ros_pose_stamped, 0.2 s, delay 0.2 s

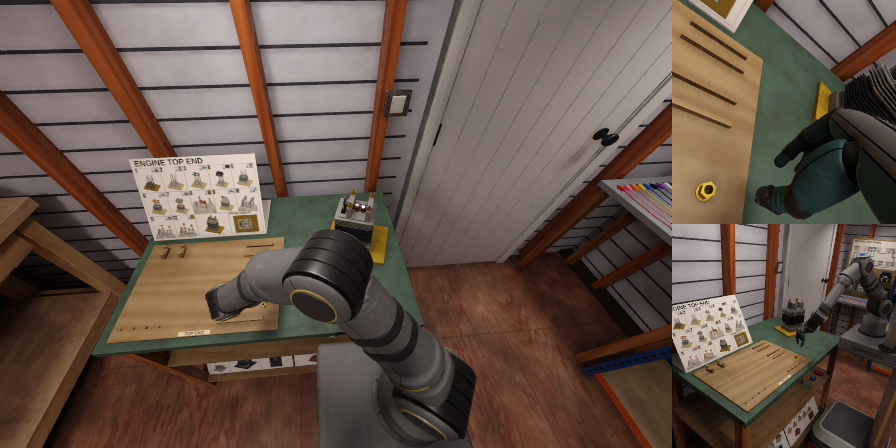R 332 328 84, 0 -1 -100, 90 -44 0, 13, tips 13 22 105, 13 57 105, 5 37 62. Base. Camera 17 155 746, 65 -4 -76, -6 -100 0
pose: {position: {x: 0.3320, y: 0.3280, z: 0.0843}, orientation: {x: 0.850, y: 0.527, z: -0.001, w: 0.003}}
gripper: {position: 0.0126}
thumb: {thumb_x: 0.0126, thumb_y: 0.0215, thumb_z: 0.1047}
index: {index_x: 0.0130, index_y: 0.0569, index_z: 0.1053}
middle: {middle_x: 0.0054, middle_y: 0.0366, middle_z: 0.0625}
base: {forward: 0.0000, left: 0.0000, turn_left: 0.000}

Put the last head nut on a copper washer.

pose: {position: {x: 0.3185, y: 0.3410, z: 0.0617}, orientation: {x: 0.855, y: 0.519, z: -0.002, w: 0.004}}
gripper: {position: 0.0128}
thumb: {thumb_x: 0.0127, thumb_y: 0.0215, thumb_z: 0.1046}
index: {index_x: 0.0129, index_y: 0.0571, index_z: 0.1053}
middle: {middle_x: 0.0053, middle_y: 0.0362, middle_z: 0.0620}
base: {forward: 0.0000, left: 0.0001, turn_left: 0.000}
